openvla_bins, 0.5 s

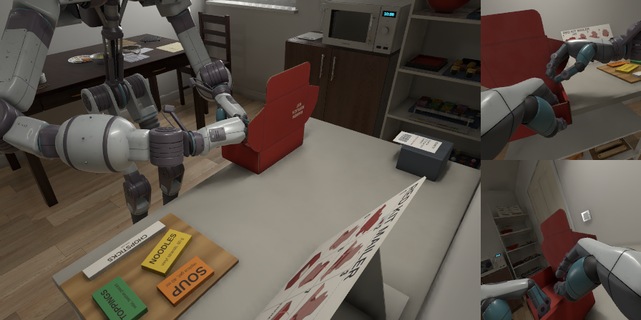R 8 -80 952, 39 -1 92, 90 -20 -38, 10, tips 21 43 153, 30 73 154, 6 73 154. L -40 -47 1054, -11 98 15, -76 -18 62, 0, tips 22 -50 153, 29 -67 154, 6 -68 154. Base. Camera 565, -2 -84 -54

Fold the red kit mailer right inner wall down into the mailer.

134 131 132 187 172 139 23 128 128 128 128 128 128 128 128 128 128 128 128 128 128 128 0 128 128 128 128 128 128 128 128 128 128 128 128
